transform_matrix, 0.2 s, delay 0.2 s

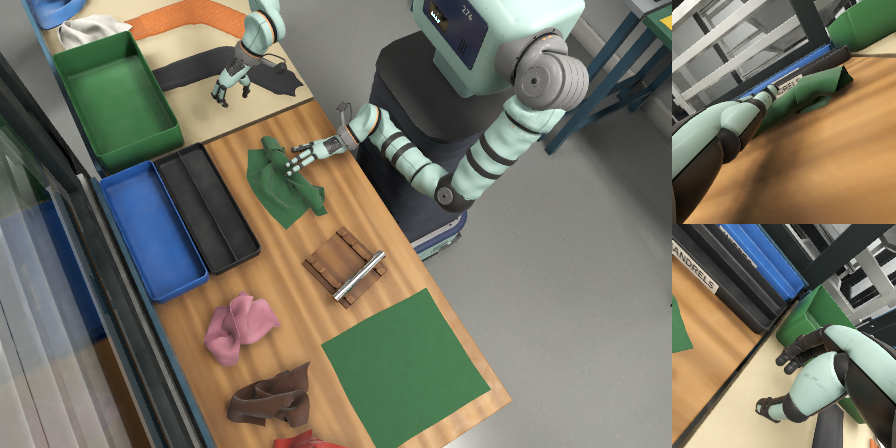R 503 -212 899, 0 0 -100, 100 0 0, 40, tips 12 13 105, 18 65 105, 3 66 106. L 399 -35 782, 48 -21 -85, -87 -26 -43, 25, tips 46 -87 62, 23 -120 82, 3 -129 86. Base. Camera 751 552 1938, -27 -31 -91, -87 49 8
right matrix: -0.002 1.000 -0.003 0.503 1.000 0.002 0.002 -0.212 0.002 -0.003 -1.000 0.899; gripper: 0.040; thumb: 0.012 0.013 0.105; index: 0.018 0.065 0.105; middle: 0.003 0.066 0.106
left matrix: 0.131 -0.865 0.484 0.399 -0.943 -0.260 -0.209 -0.035 0.307 -0.428 -0.850 0.782; gripper: 0.025; thumb: 0.046 -0.087 0.062; index: 0.023 -0.120 0.082; middle: 0.003 -0.129 0.086
base: 0.000 0.000 0.000

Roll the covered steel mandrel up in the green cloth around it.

right index: 0.018 0.066 0.105
left matrix: 0.131 -0.866 0.483 0.399 -0.943 -0.259 -0.209 -0.036 0.307 -0.428 -0.850 0.777; gripper: 0.024; thumb: 0.047 -0.087 0.063; middle: 0.003 -0.128 0.086
